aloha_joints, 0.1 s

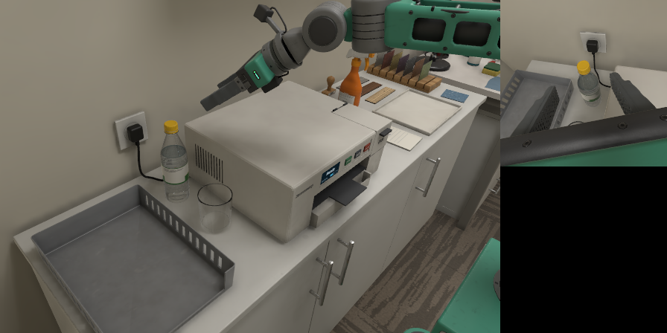R joints -14 10 10 82 -9 27 -3, 711 218 308, 71 33 -63, 43 -90 0, 75. Torso joints 379. Camera 164 698 652, 55 -59 -59, -72 -70 4
[-0.249, 0.177, 0.174, 1.434, -0.165, 0.466, -0.046, 0.68, 0.379]

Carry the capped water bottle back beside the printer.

done
